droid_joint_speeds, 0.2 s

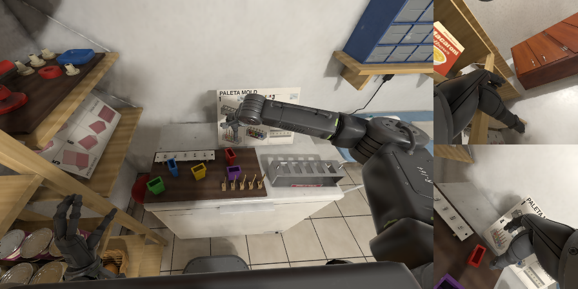R joints 77 38 -86 104 48 -68 60, 563 -88 237, 0 0 -100, 98 22 0, 69, tips 13 0 106, 20 80 106, 5 83 106, -8 34 55, -18 33 49. L joints -61 8 12 135 16 53 21, 263 270 312, 99 -15 6, 1 -30 -95, 81, tips 13 10 103, 18 -89 104, 3 -90 105, -11 -90 102, -24 -88 86. Torso joints 871. Base. Head -3 50. Camera 128 -4 686, 64 -3 -77, -5 -100 0

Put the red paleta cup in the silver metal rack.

[-0.13, 0.04, 0.06, -0.09, 0.10, 0.24, -0.47, 0.18, 0.000, -0.006, -0.002, 0.000, 0.000, 0.000, 0.000, -0.005, -0.003, 0.000, 0.000, 0.000, 0.000, 0.000, 0.000, 0.00, 0.00, 0.00, 0.00, 0.00, 0.00, 0.00, 0.00, 0.000, 0.000, 0.000, 0.000, 0.000, 0.000, 0.000, 0.000, 0.000, 0.000, 0.000, 0.000, 0.000, 0.000, 0.000, 0.000, 0.000, 0.000, 0.00, 0.00, 0.00]
